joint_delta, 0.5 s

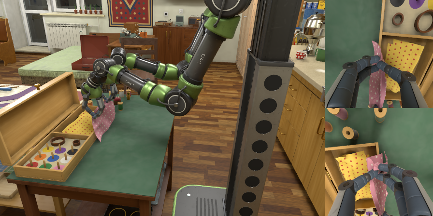R joints -16 15 95 -10 -72 -164, 601 -95 880, -1 1 -100, -100 1 1, 0, tips 0 -10 141, 12 7 142, -12 -2 145. L joints -16 15 95 -10 -72 -165, 601 88 879, -1 0 -100, 100 -1 -1, 0, tips 0 4 141, 12 -6 143, -12 -5 144. Torso joints 632. Base. Camera 172 1022 1371, 12 -90 -42, -99 -14 1

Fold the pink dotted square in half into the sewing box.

R519590334506581496500t500521488i500493497m500479487 L520591333507582495500t500480488i500516492m500518491 B500500500
